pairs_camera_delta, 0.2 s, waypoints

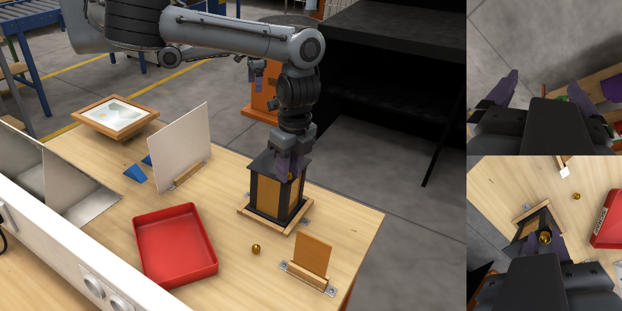R 125 39 807, 1 81 59, -82 34 -45, 29. L 97 -317 1583, 1 81 59, 25 57 -78, 94. Base. Camera 684, -1 -81 -59

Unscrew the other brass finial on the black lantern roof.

R: position x=+0 y=+1 z=-1 rotation rx=+0.0 ry=+1.9 rz=+1.4 grip=-16 | L: position x=+0 y=+0 z=+0 | base forward=+0 left=+0 turn_left=+0.0
